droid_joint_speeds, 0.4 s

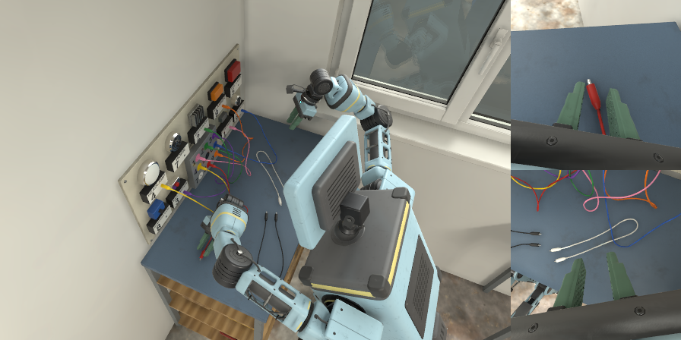R joints 151 76 -79 103 109 -100 -3, 467 -409 298, 36 25 -90, 58 -81 1, 28. L joints 135 -2 -121 73 82 -100 140, 596 103 33, 25 67 -70, 93 -36 -1, 28. Torso joints 312. Base. Camera 177 586 1279, 25 -57 -78, -91 -42 1

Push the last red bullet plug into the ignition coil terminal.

[0.00, 0.00, 0.00, 0.00, 0.00, 0.00, 0.00, 0.75, -0.08, -0.01, -0.03, -0.05, -0.05, 0.04, 0.00, 0.74, 0.000, 0.000, 0.000, 0.000]
